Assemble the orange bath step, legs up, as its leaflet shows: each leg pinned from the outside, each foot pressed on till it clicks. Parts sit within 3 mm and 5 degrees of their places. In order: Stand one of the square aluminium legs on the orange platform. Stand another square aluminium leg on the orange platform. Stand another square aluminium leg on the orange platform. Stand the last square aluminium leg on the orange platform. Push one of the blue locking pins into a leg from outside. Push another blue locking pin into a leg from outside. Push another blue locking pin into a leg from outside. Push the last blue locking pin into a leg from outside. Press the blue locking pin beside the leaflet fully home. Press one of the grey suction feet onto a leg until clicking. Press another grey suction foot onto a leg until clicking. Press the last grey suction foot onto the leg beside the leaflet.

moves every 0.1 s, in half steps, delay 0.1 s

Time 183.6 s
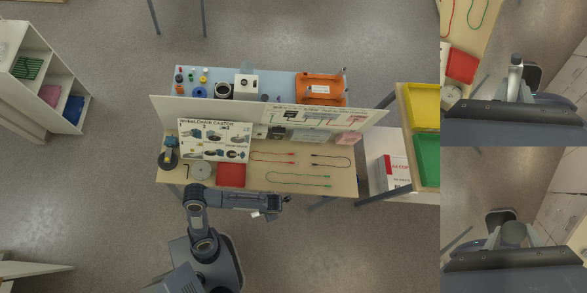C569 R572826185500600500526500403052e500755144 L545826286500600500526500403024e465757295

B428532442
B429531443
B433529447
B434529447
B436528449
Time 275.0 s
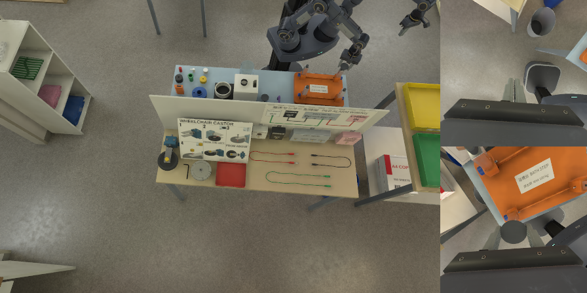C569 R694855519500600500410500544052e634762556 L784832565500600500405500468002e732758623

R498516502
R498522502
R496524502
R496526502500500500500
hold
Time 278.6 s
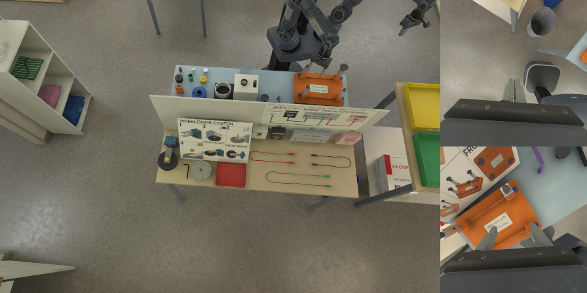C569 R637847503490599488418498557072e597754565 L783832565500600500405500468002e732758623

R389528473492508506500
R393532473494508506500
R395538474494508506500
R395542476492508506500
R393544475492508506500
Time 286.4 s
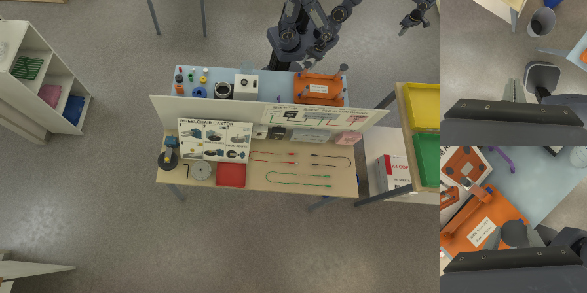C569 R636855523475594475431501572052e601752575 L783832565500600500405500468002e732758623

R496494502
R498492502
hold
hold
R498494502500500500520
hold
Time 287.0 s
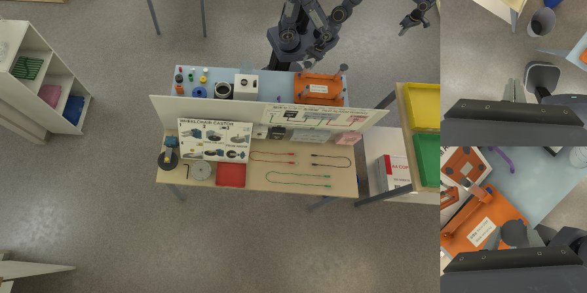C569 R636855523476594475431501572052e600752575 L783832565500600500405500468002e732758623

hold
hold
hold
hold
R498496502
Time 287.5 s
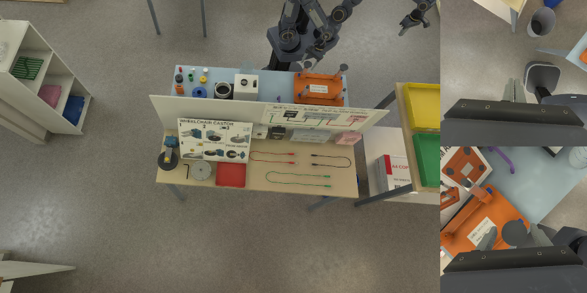C569 R636854523475594475431501572072e600752575 L783832565500600500405500468002e732758623

R498474502
R492452496500498500500
R470456470502496498500
R445474445504494496500
R430490428506494496500
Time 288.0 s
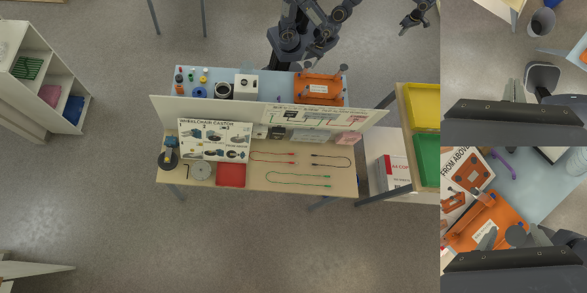C569 R629846515478595477428500570072e590753575 L783832565500600500405500468002e732758623

R427496423506492496500
R427500423506492496500
R427500423506492496500
R427500423506492496500
R429500424504492496500
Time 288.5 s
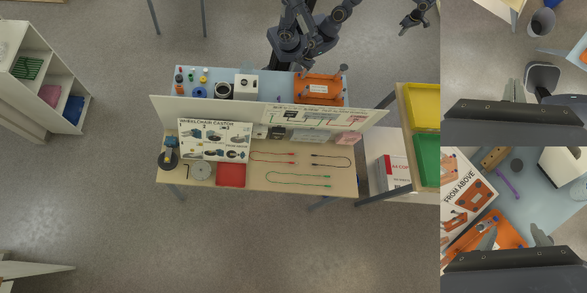C569 R612846497482597481424499565072e591754570 L783832565500600500405500468002e732758623

R426500425504492494500
R426502427504490494500
R422508431506490496500
R420514435506490496500
R415520441506492496500
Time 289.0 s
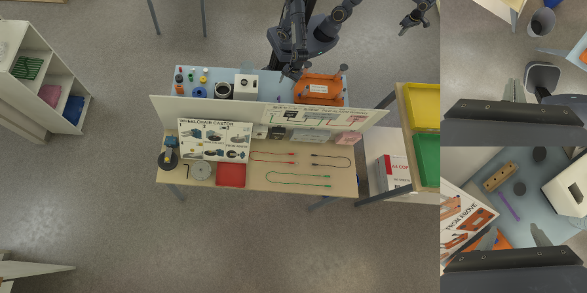C569 R592848478488598486419498559072e598757557 L783832565500600500405500468002e732758623

R415526447504492494500
R413532455504490494500
R410538458506490496500
R410542462506492496500
R412544467506492496500
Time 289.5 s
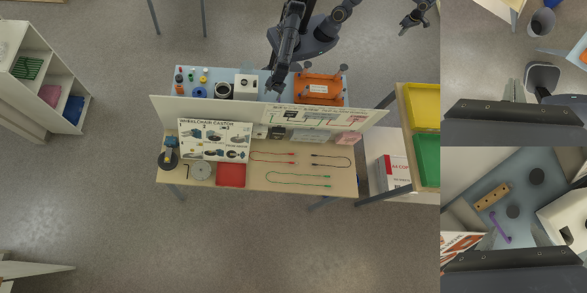C569 R567858464494600492414498552072e595766538 L783832565500600500405500468002e732758623

R412542469504492494500
R412542469504492494500
R410544468506492496500
R414544469506492496500
R416548469504492496500
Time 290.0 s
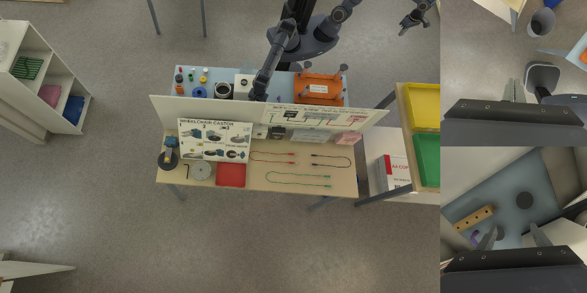C569 R544870455498600498411499545072e583784522 L783832565500600500405500468002e732758623

R423550473504492496500
R451550483
R476546493
R496526498
R500510502500500500500
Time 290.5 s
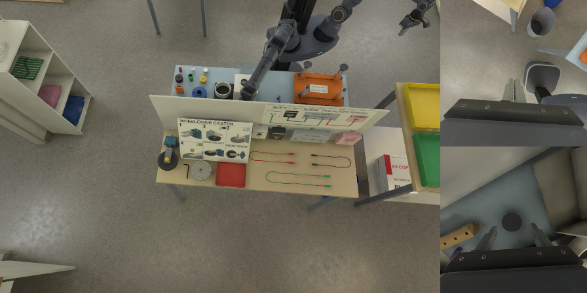C569 R535880452500600500409500542072e575799515 L783832565500600500405500468002e732758623

hold
hold
R500496502
hold
R500496502
R502496502
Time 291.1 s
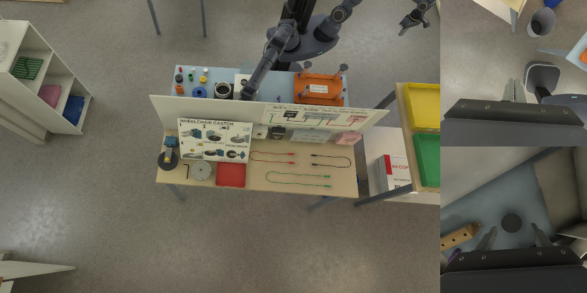C569 R535880452500600500409500542072e575799515 L783832565500600500405500468002e732758623

R502496502
hold
hold
R504514500
R506530498
R506540498
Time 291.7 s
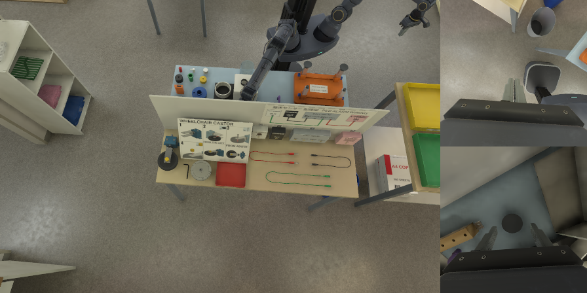C569 R536883451500600500409500542072e575800515 L783832565500600500405500468002e732758623

R502538500
R502536502
R500528502
R502516502
hold
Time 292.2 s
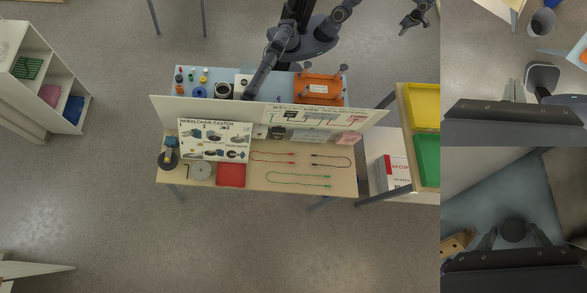C569 R537892451500600500409500542072e575804513 L783832565500600500405500468002e732758623

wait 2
R500498502500500500460
R500498502500500500460
R500498502500500500460
hold
R500498502500500500460
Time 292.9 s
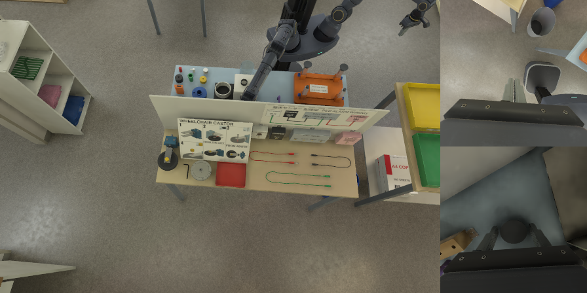C569 R537892451500600500409500542053e575804513 L783832565500600500405500468002e732758623

R500498502500500500490
R502482502498500500490
R504454502498500500490
R520432507e523458511
R545426517e539438518
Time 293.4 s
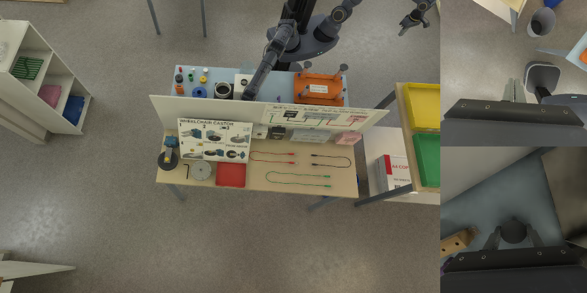C569 R538884452500600499409500542052e577799515 L783832565500600500405500468002e732758623

R573434526e548424527
R588446531502500500500e550422535
R596454534
R598456534
R598456534
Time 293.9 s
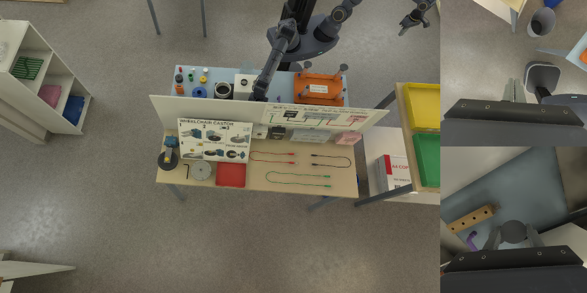C569 R558871458500600500409500542052e589779524 L783832565500600500405500468002e732758623

R598456534
R596456534
R600456534
R598456534500502500500
R598456532
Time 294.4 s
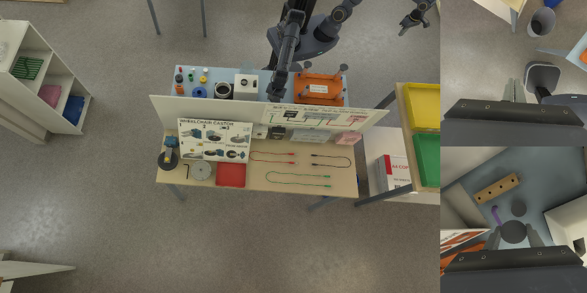C569 R583860467500600500409500543052e599766537 L783832565500600500405500468002e732758623

R600456534
R596458534502500498500
R596456534
R596456532
R596458532
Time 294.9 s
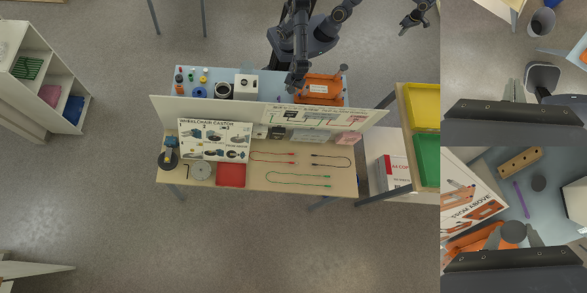C569 R612848476500600500410500543052e604760548 L783832565500600500405500468002e732758623

R598458534
R584462531e525492524
R563470524
R541482515
R518492507
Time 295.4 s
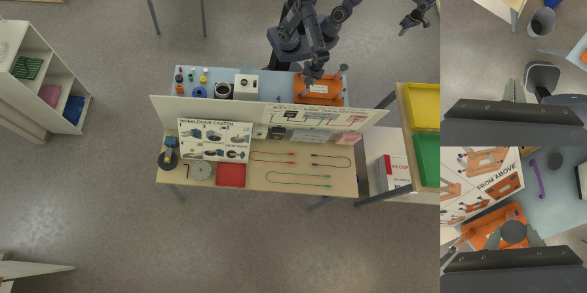C569 R631839483500600500410500543052e608757554 L783832565500600500405500468002e732758623

hold
hold
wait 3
R496500500
hold
R498500502
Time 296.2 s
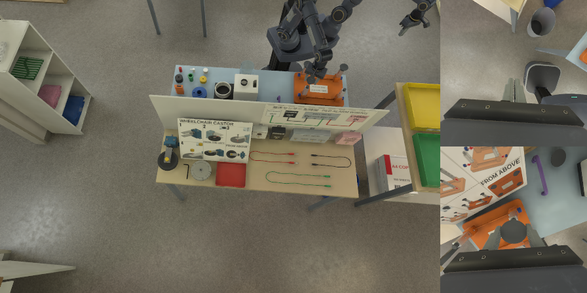C569 R632839483500600500410500543052e609757554 L783832565500600500405500468002e732758623

hold
hold
R502512506
R505526510498502500500
R505538512
R503540512
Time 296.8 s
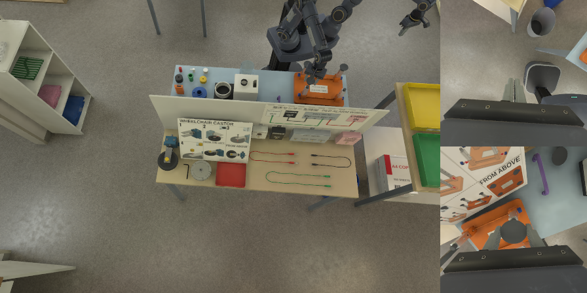C569 R633843484500600500410500544052e609757554 L783832565500600500405500468002e732758623

R502538508
R500532504
R500522502
R498518502
R498514500
